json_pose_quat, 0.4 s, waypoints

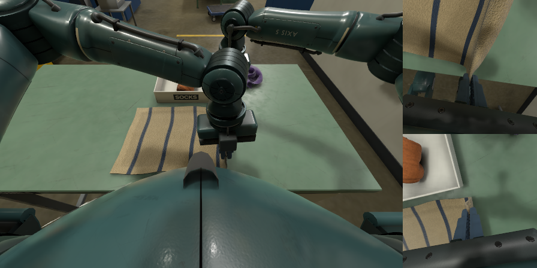R 531 -78 928, 11 2 -99, 0 -100 -2, 3. L 285 -62 927, -7 -13 -99, 1 -99 13, 4. Base. Head 0 54. Camera 102 0 1265, 58 0 -81, 0 -100 0
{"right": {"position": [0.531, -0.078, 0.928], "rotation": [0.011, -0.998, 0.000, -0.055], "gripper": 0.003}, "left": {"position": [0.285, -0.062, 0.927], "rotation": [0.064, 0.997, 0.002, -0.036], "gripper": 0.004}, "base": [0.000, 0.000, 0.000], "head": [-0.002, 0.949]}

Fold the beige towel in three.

{"right": {"position": [0.531, 0.007, 0.912], "rotation": [-0.007, -0.998, 0.000, -0.055], "gripper": 0.001}, "left": {"position": [0.284, 0.024, 0.910], "rotation": [0.132, 0.991, 0.000, -0.037], "gripper": 0.000}}
